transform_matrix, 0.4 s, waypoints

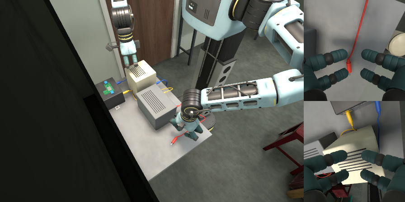R 461 -19 174, 4 16 -99, -26 -95 -17, 19, tips 19 -18 109, 19 18 109, -19 17 109, -19 -17 109. L 387 334 47, -4 -2 -100, -33 94 0, 19, tips 19 17 109, 19 -18 109, -19 -17 109, -19 18 109. Base. Camera 627 531 662, -25 -54 -81, -88 48 -4
right matrix: 0.964 -0.263 0.039 0.461 -0.266 -0.950 0.162 -0.019 -0.006 -0.167 -0.986 0.174; gripper: 0.019; thumb: 0.019 -0.018 0.109; index: 0.019 0.018 0.109; middle: -0.019 0.017 0.109; ring: -0.019 -0.017 0.109
left matrix: -0.942 -0.334 -0.041 0.387 -0.333 0.943 -0.015 0.334 0.044 -0.001 -0.999 0.047; gripper: 0.019; thumb: 0.019 0.017 0.109; index: 0.019 -0.018 0.109; middle: -0.019 -0.017 0.109; ring: -0.019 0.018 0.109
base: 0.000 0.000 0.000

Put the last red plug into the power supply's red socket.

right matrix: 0.964 -0.264 0.039 0.460 -0.266 -0.950 0.163 -0.019 -0.006 -0.167 -0.986 0.174; gripper: 0.020; thumb: 0.019 -0.017 0.109; index: 0.019 0.017 0.109
left matrix: -0.935 -0.353 -0.029 0.415 -0.352 0.936 -0.011 0.330 0.031 0.000 -1.000 0.031; thumb: 0.019 0.017 0.110; middle: -0.019 -0.018 0.109
base: 0.000 0.000 0.001
